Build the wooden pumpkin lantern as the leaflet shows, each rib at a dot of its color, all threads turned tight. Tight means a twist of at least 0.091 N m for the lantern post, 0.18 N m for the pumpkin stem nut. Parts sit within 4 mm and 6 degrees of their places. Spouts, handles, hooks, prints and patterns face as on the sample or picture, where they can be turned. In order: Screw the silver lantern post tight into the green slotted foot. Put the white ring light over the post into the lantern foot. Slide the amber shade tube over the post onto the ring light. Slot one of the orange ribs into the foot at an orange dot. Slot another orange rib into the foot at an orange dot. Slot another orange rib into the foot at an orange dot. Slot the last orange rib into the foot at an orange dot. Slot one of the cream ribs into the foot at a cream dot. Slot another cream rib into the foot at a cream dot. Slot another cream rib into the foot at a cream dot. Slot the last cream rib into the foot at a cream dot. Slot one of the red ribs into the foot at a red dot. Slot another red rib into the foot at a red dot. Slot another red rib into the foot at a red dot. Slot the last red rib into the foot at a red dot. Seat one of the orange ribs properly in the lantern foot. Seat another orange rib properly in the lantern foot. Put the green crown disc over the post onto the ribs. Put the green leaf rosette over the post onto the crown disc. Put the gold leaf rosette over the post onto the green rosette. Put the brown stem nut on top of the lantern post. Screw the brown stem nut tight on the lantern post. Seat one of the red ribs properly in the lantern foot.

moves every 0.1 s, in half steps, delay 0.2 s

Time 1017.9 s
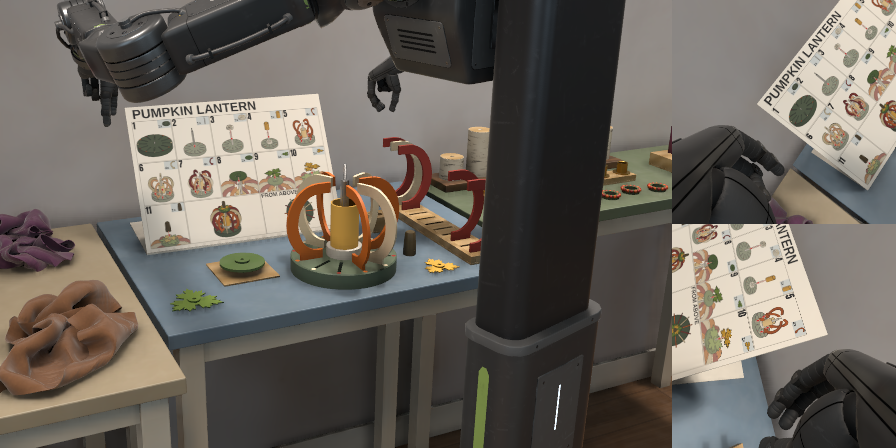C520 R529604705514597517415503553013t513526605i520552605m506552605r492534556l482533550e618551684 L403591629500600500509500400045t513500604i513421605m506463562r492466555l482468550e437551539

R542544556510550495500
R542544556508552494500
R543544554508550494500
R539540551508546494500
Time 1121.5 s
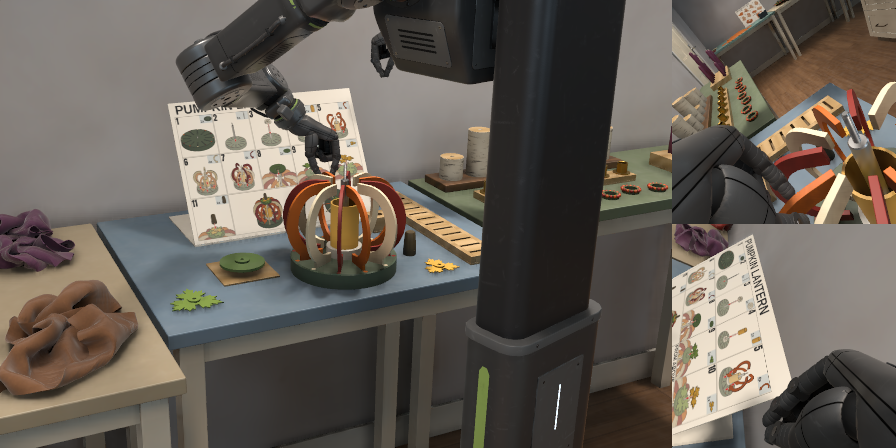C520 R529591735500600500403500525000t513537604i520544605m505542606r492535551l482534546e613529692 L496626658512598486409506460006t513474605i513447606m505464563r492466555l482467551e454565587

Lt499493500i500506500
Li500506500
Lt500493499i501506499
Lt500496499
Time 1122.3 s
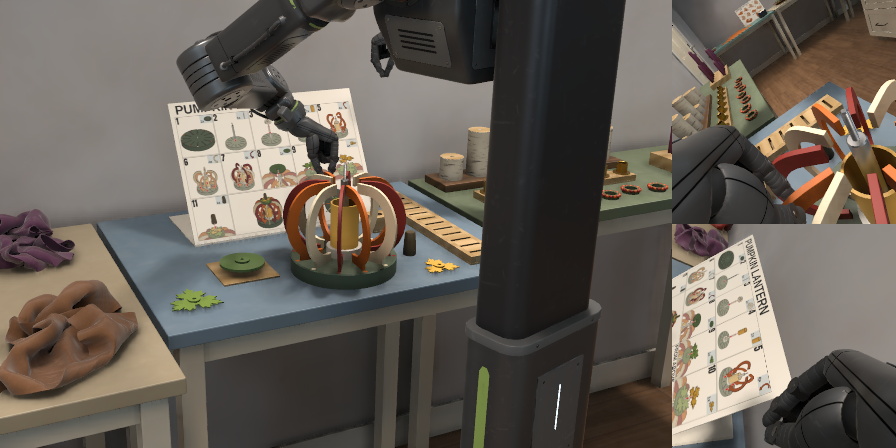C520 R529591735500600500403500525000t513537604i520544605m505542606r492535551l482534546e613529692 L496626658512598486409505460000t512468605i514453606m505463562r492466555l482467550e454565587

L506500500498500506500m500500497r500500498l500500498
L506498500r500500498l500500498
L506498500498500506500
L506498500m500500497r500500498l500500498
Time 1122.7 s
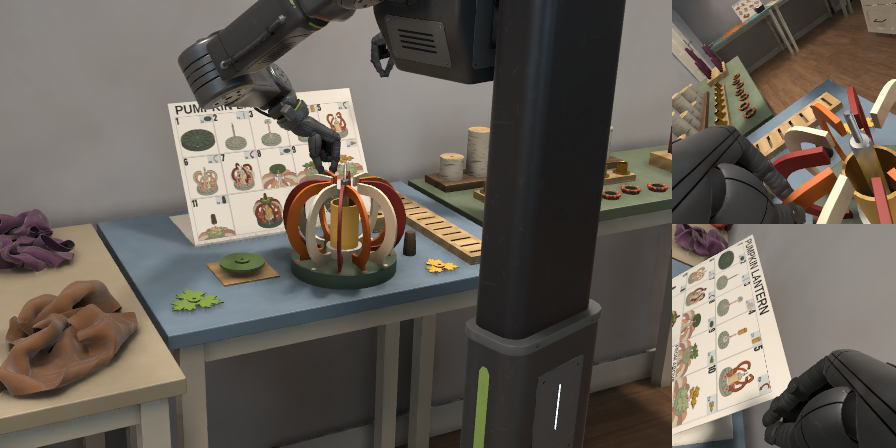C520 R529591735500600500403500525000t513537604i520544605m505542606r492535551l482534546e613529692 L497626659509598485409503459000t513467605i513453606m505463558r492466552l482467547e454565588

L504498499499500504500
hold
hold
Lm500499499r500499499l500499499
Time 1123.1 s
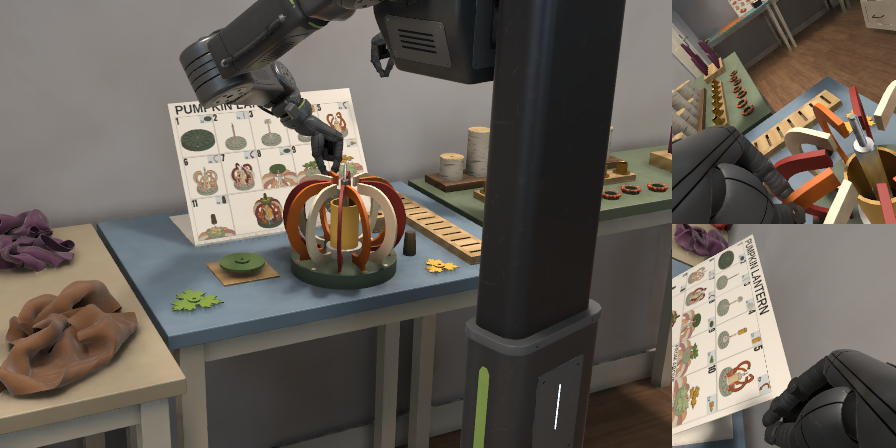C520 R529591735500600500403500525000t513537604i520544605m505542606r492535551l482534546e613529692 L498626659507599484409500459000t513467605i513453606m505463555r492467550l482467545e455564589

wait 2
Lt501496499i501505499
Lt499500500i500501500m500501501r500501501l500501501
Lt500501500i500499500
Lt500502500i500498500
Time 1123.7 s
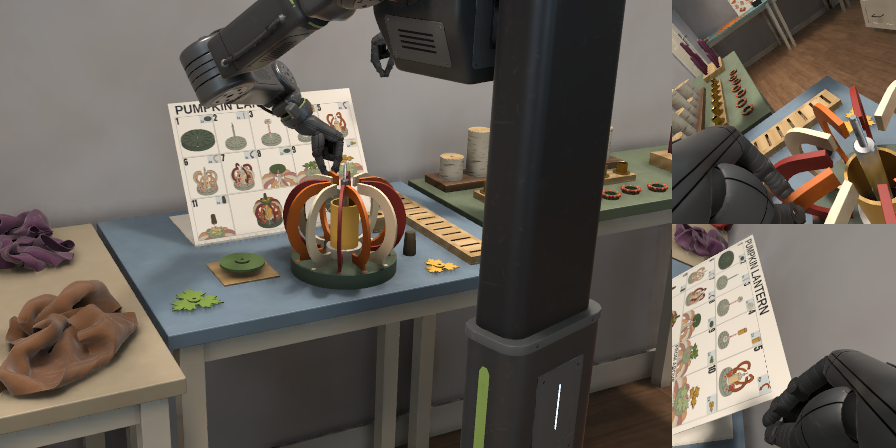C520 R529591735500600500403500525000t513537604i520544605m505542606r492535551l482534546e613529692 L498626659507599484409500459000t513467605i513453606m505462554r492466549l482466544e455564590

Lt500502500i499498500
Lt500503500i499497500
Lt500505499i499495499m500500502r500500501l500500501
Lr500500502l500500502
Li500497500r499499504l501500503
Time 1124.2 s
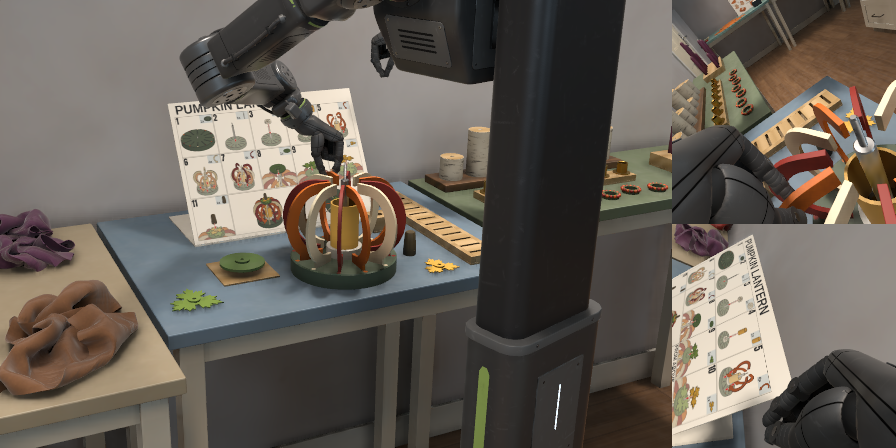C520 R529591735500600500403500525000t513537604i520544605m505542606r492535551l482534546e613529692 L498626659507599484409500459001t512470605i513450606m505463555r492467550l482467545e455564590

Li500499500m500500502l501500503
Lr500499503
Lm500500502r500500502
Lm500500502l500500501
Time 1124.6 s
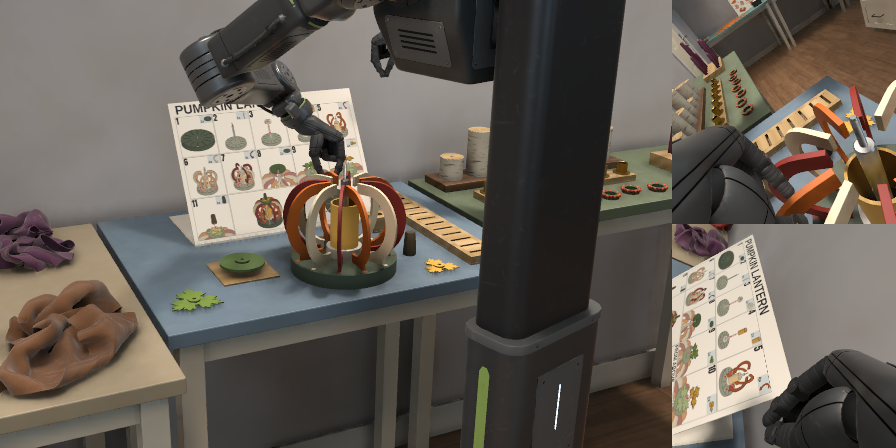C520 R529591735500600500403500525000t513537604i520544605m505542606r492535551l482534546e613529692 L498626659507599484409500459007t512474604i513446606m506463558r491466554l482467549e455564590

hold
Lm500500502
hold
Lm500500502
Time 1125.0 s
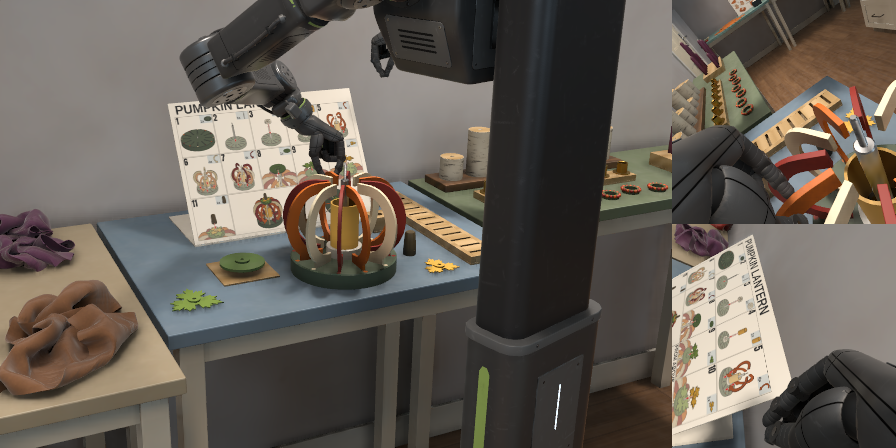C520 R529591735500600500403500525000t513537604i520544605m505542606r492535551l482534546e613529692 L498626659507599484409500459007t512474604i513447605m506463560r492466555l482467550e455564590

hold
hold
L501496496
L501476496
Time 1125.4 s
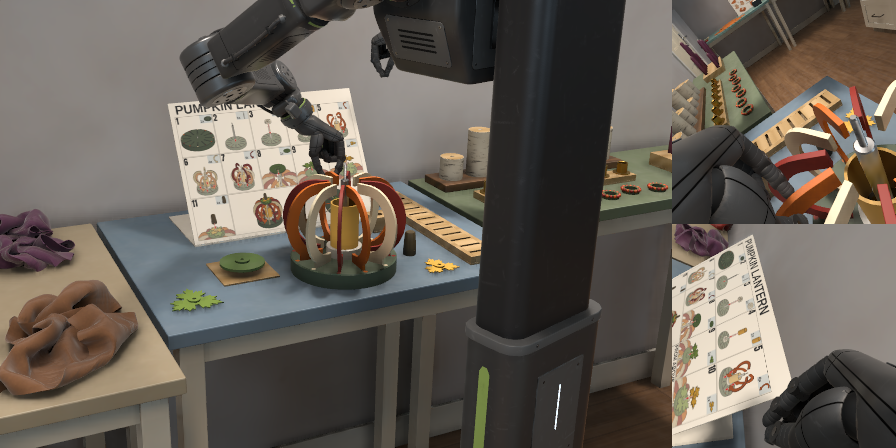C520 R529591735500600500403500525000t513537604i520544605m505542606r492535551l482534546e613529692 L498626659507599484409500459007t512474604i513447605m506464562r492466555l482467550e455564590

L502456494
L507448477506500502500
L515454454513500504500
L527468420523500507500
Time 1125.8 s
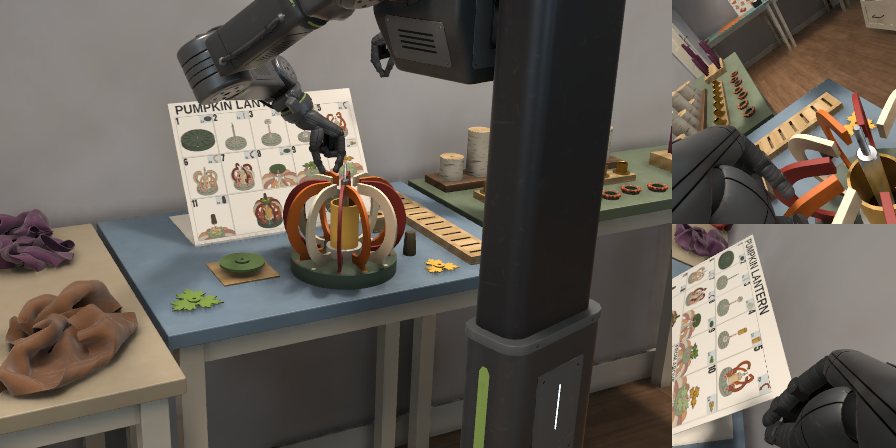C520 R529591735500600500403500525000t513537604i520544605m505542606r492535551l482534546e613529692 L498622659507599485409500459007t512474604i513447605m506463562r492466555l482467550e454563589

L538478390533498508500
L547484368539498509500e451500375
L551486361541500508500
L552486365540500507500
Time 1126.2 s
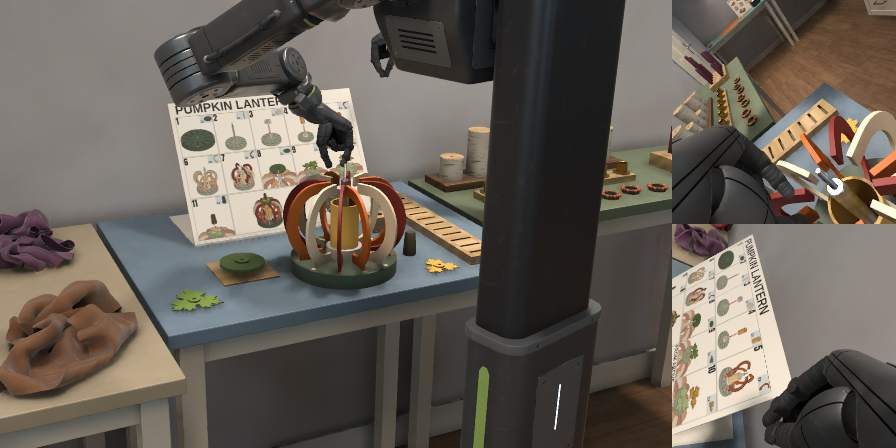C520 R529591735500600500403500525000t513537604i520544605m505542606r492535551l482534546e613529692 L502618648502600497409501459007t512474604i513447605m506463562r492466555l482467550e447562579

L547490382534500506500i500501500
L535504416524500505500
L521518448516500503500
L512520474
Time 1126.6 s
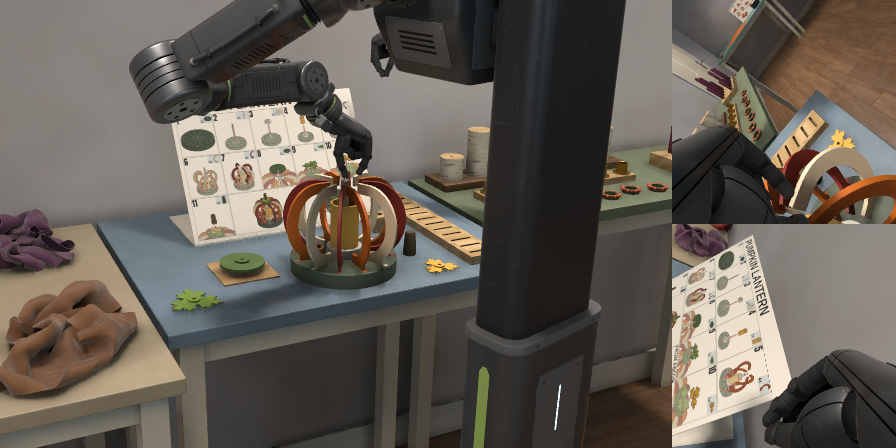C520 R529591735500600500403500525000t513537604i520544605m505542606r492535551l482534546e613529692 L509616629497598518409505459007t512474604i513447605m506463562r492466555l482467550e442563559

L504514487
L502506494
hold
hold
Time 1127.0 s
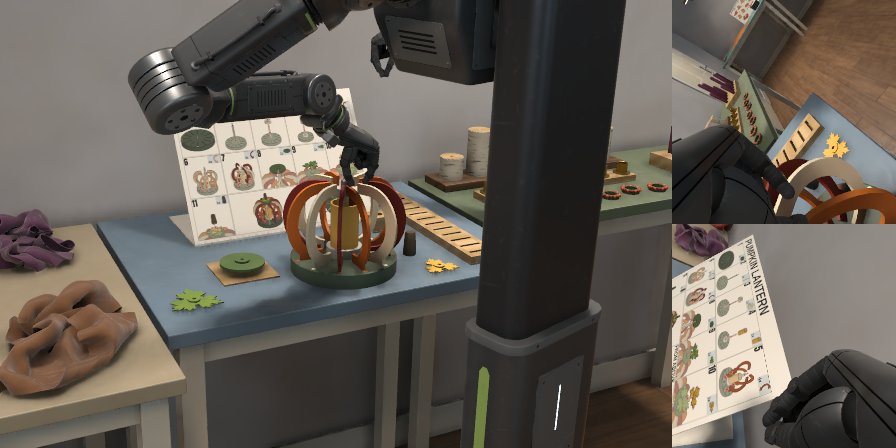C520 R529591735500600500403500525000t513537604i520544605m505542606r492535551l482534546e612529692 L511619625497597523409506459007t512474604i513447605m506463562r492466555l482467550e443565552

hold
L498510499498502499500
L498522501496502501500
L498532501
L500536500
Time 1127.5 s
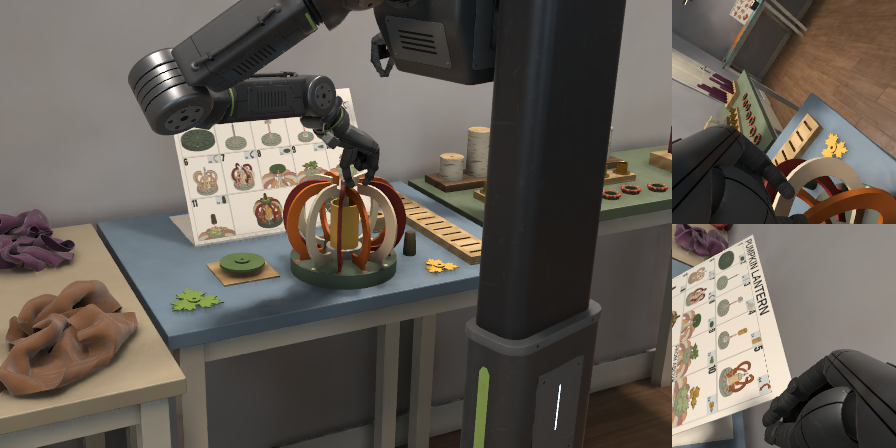C520 R529591735500600500403500525000t513537604i520544605m505542606r492535551l482534546e613529692 L511620624497597522409506460007t512474604i513447605m506463562r492466555l482467550e443565551

L502534499
L503528497
hold
hold
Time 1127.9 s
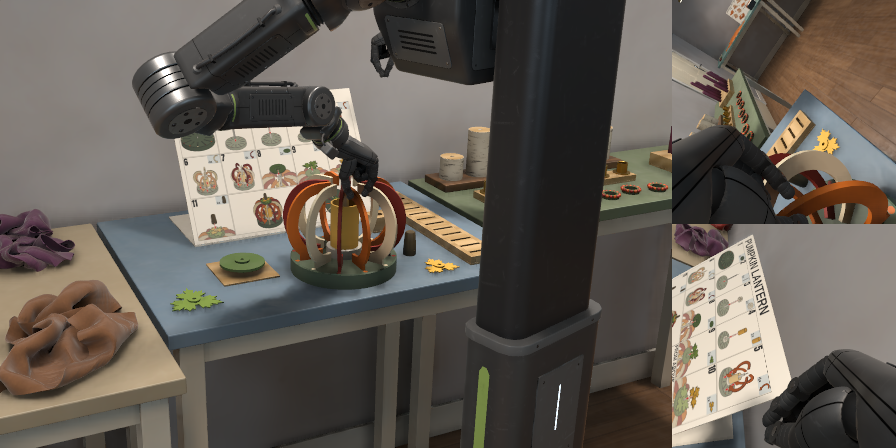C520 R529591735500600500403500525000t513537604i520544605m505542606r492535551l482534546e613529692 L511625625497598521409505460007t512474604i513447605m506463562r492466555l482467550e444566553

L501504498
Lt500498500i500503500
Lt500496500i500505500
Li500505500
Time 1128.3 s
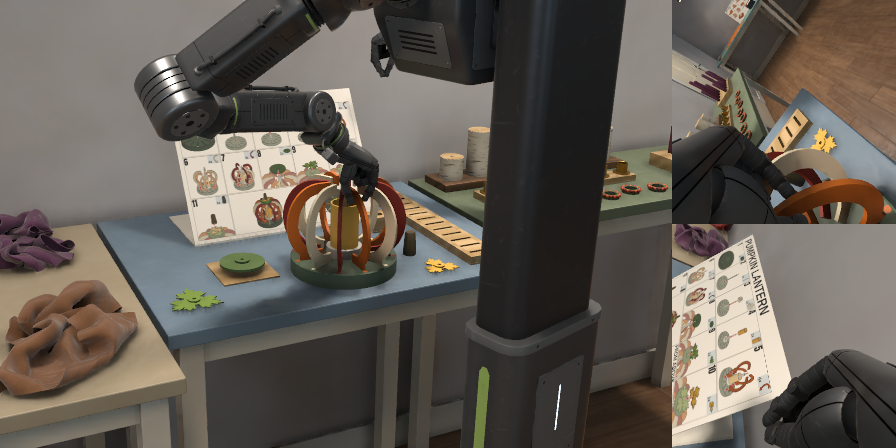C520 R529591735500600500403500525000t513537604i520544605m505542606r492535551l482534546e613529692 L511627625496598521409505460007t512474604i513447605m506463562r492466555l482467550e445567553

Lt500496500i501506500
Lt500497501i501506500
Lt500497500i501506499
Li500501499
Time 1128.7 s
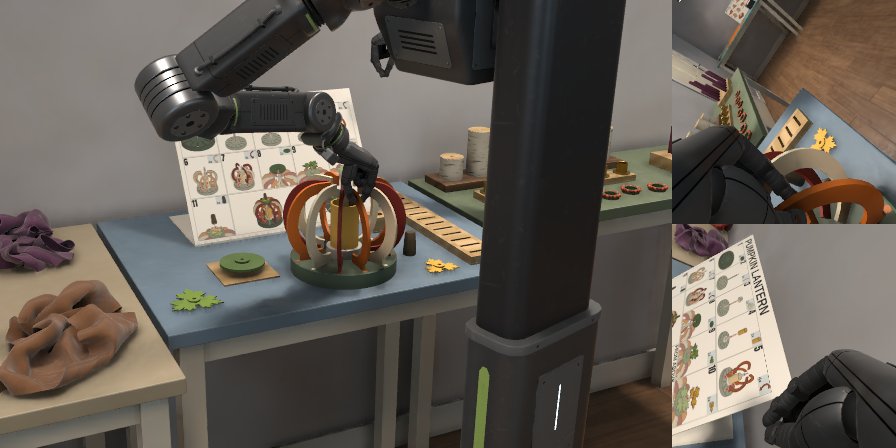C520 R529591735500600500403500525000t513537604i520544605m505542606r492535551l482534546e613529692 L511627625496598521409505460000t512470604i513453606m506463562r492466555l482467550e445567553

Lt501495498i501506498
Lt501492497i502510497m500500497r500500498l500500498
L501498498t501493498l501500498
L504498499499500502500r500500497
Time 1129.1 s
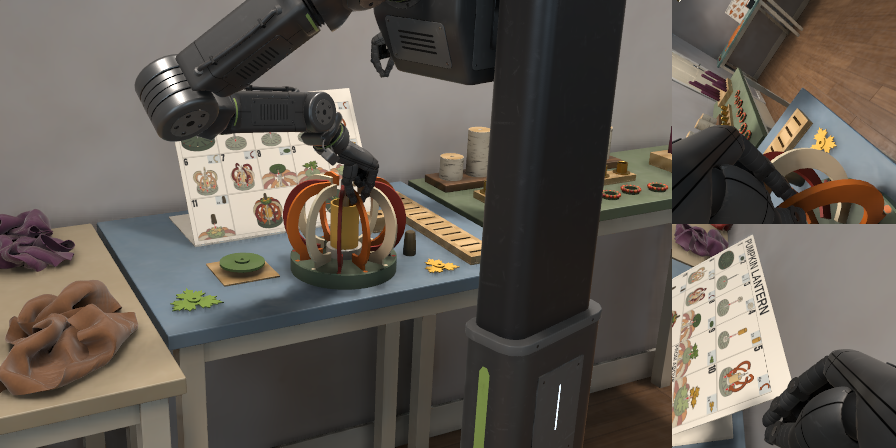C520 R529591735500600500403500525000t513537604i520544605m505542606r492535551l482534546e613529692 L511627625496598521409505460000t513469604i514454606m506463562r492466555l482467550e445567553

L506498500499500504500m500500497l501500498
L506498500498500506500r500500498
L506498500498500506500t500492497i500508497m500500497r500500498l500500498
L506498500498500506500
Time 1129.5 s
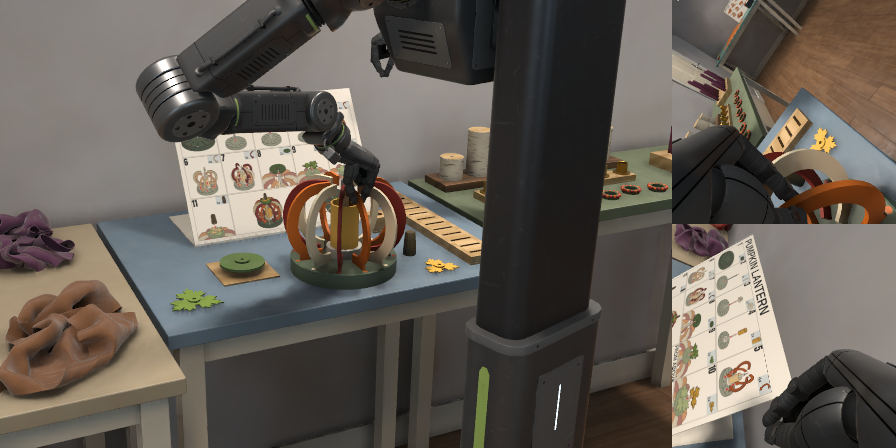C520 R529591735500600500403500525000t513537604i520544605m505542606r492535551l482534546e613529692 L512627625495598520408504460000t513470605i515455606m506463558r492466552l483467547e445568553

L506498500m500500498r500500498l500499498
L506498500499500504500
hold
L502500499
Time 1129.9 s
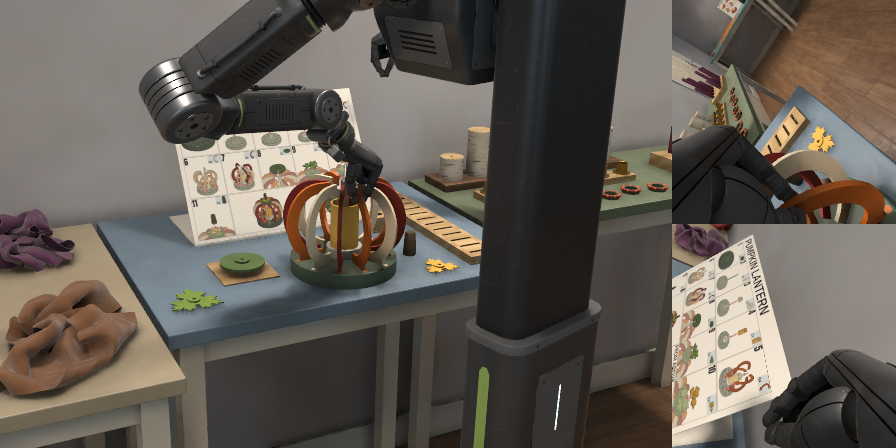C520 R529591735500600500403500525000t513537604i520544605m505542606r492535551l482534546e613529692 L512627625493598520408501460000t513470604i514455606m506463556r492466550l482467546e446569555

L502500499499500502500m500499499r500499499l500499499
hold
hold
hold
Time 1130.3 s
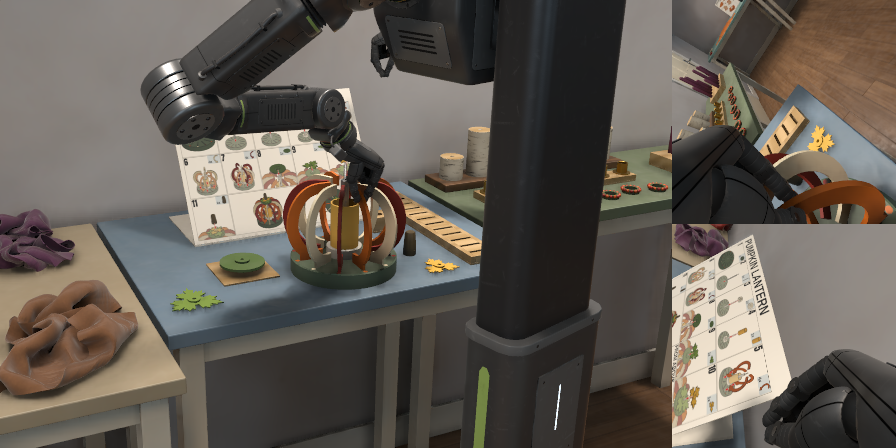C520 R529591735500600500403500525000t513537604i520544605m505542606r492535551l482534546e613529692 L513627626492598519408500460000t513470604i514455606m506463555r492466549l482466544e446569555

Lt501494498i501506498r500499499
Lt500498499i500502499r500499500
Lt500501500i500499500r500501500
Lt500501500i500499500r500501501
Lt500502500i500498500
Lt500502500i500498500
Lt500505500i499493500m500500501r500500501l500500501
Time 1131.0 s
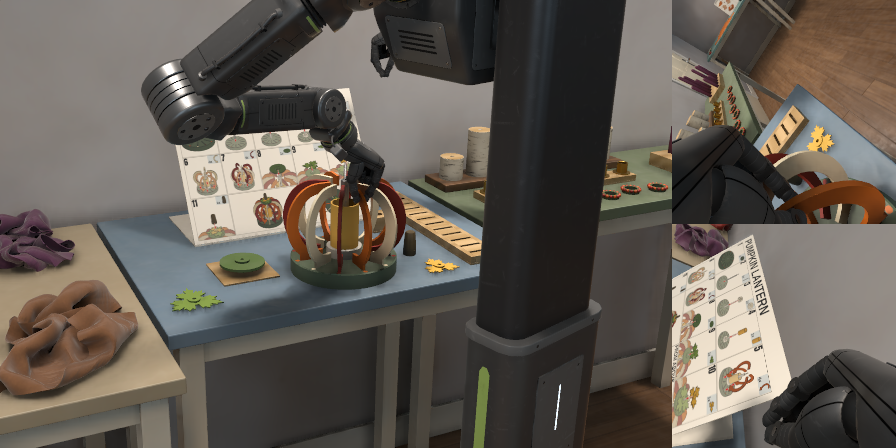C520 R529591735500600500403500525000t513537604i520544605m505542606r492535551l482534546e613529692 L513627626491598519408500460000t512471604i514454606m506462554r492466549l482465544e446569556

Lt500504500m500501504r500500503l500502502
Lt500502500m500500504l501502503
Lt500499500m500501505r500500503l501502503
Lm500500504r500500503
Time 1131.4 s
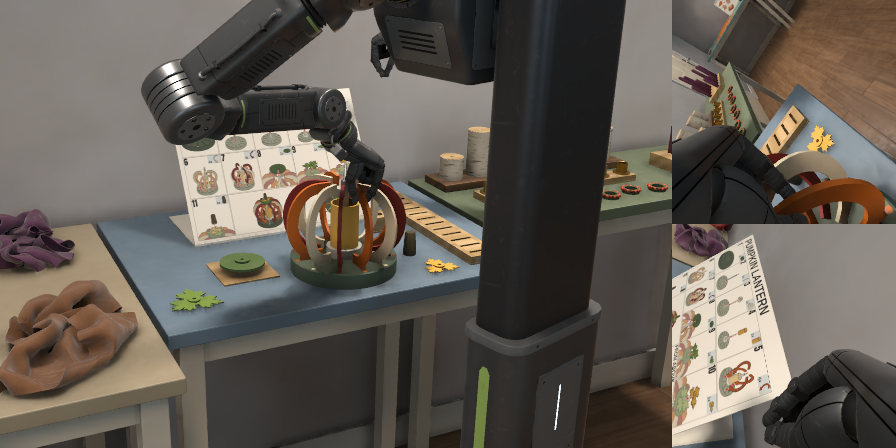C520 R529591735500600500403500525000t513537604i520544605m505542606r492535551l482534546e613529692 L513627626491598519408500460007t512475604i513449606m506463555r492466550l482466545e446569556

Lt500499500m500501503r500500502
Lm499500502r500500502l500500501
Ll500500501
Ll500500501
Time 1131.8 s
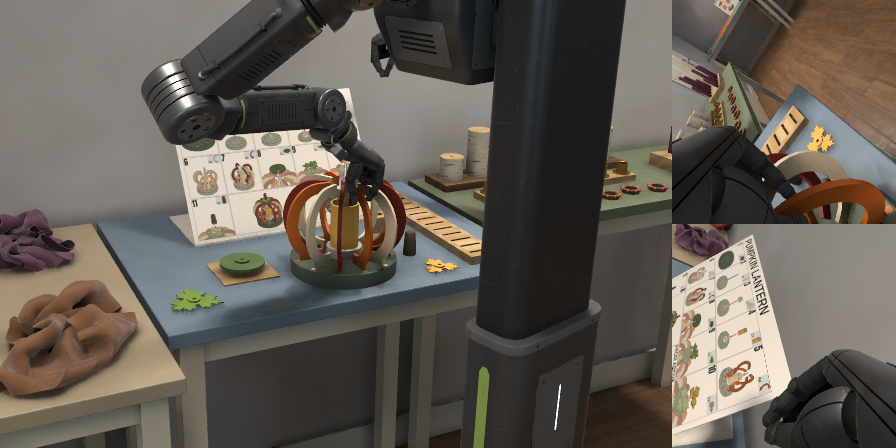C520 R529591735500600500403500525000t513537604i520544605m505542606r492535551l482534546e613529692 L513627626491598519408500460007t512474604i513447606m506463561r492466554l483468548e446569556

Lm500500501l500500501
Lr500500501
hold
Ll500499501
hold
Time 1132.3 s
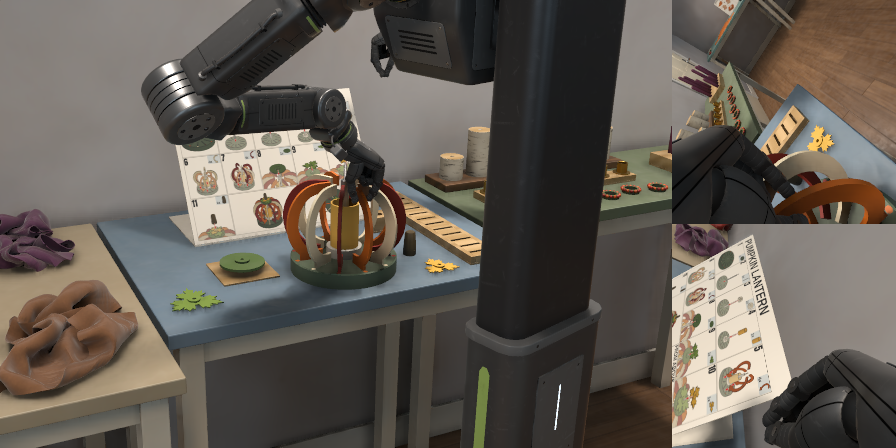C520 R529591735500600500403500525000t513537604i520544605m505542606r492535551l482534546e613529692 L513627626491598519408500460007t512474604i513447606m505464562r492466555l482468549e446569556

hold
L499482496
L499464496
L499454498
L501454498
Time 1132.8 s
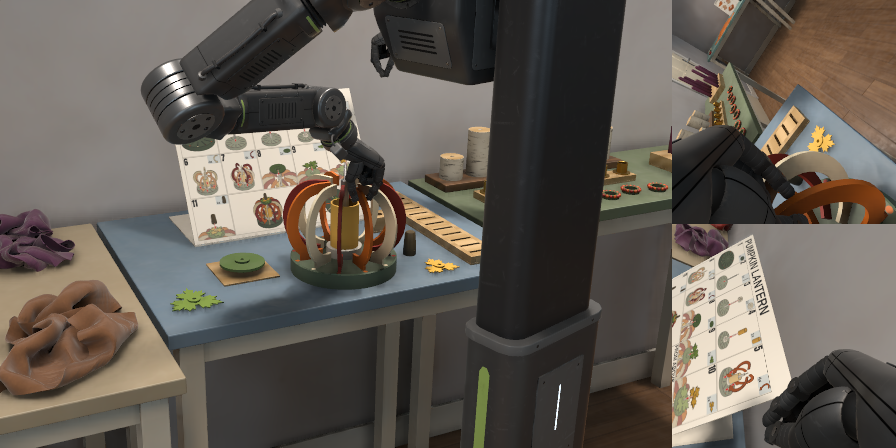C520 R529591735500600500403500525000t513537604i520544605m505542606r492535551l482534546e613529692 L513626626491598519408500460007t512474604i513447606m505464562r492466556l482467550e446569556

L501466498
hold
hold
hold
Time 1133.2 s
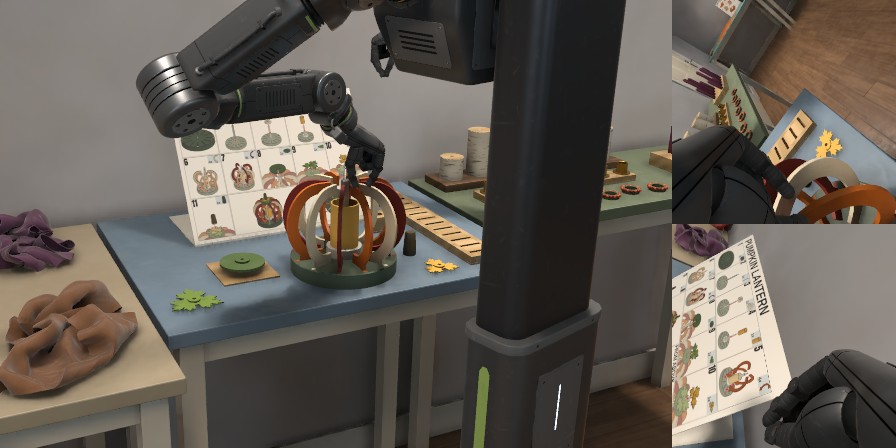C520 R529591735500600500403500525000t513537604i520544605m505542606r492535551l482534546e613529692 L513620626491598519408500460007t512474604i513447606m505464562r492466556l482467550e445567556

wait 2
Lt500504501i499495501
Lt500515502i499483501
Lt500527501i500472500
Lt500531498i500471497
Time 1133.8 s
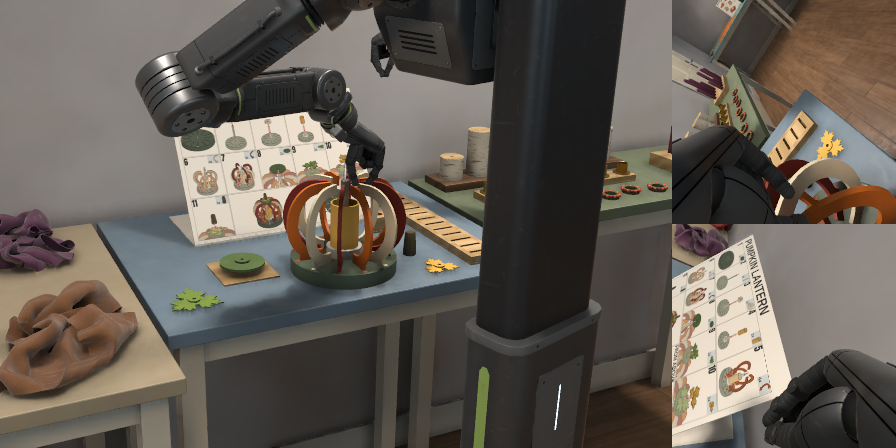C520 R529591735500600500403500525000t513537604i520544605m505542606r492535551l482534546e613529692 L513619626491598519408500460008t512475604i513446606m505464562r492466556l482467550e445567556

Lt501523497i501480497
hold
hold
hold
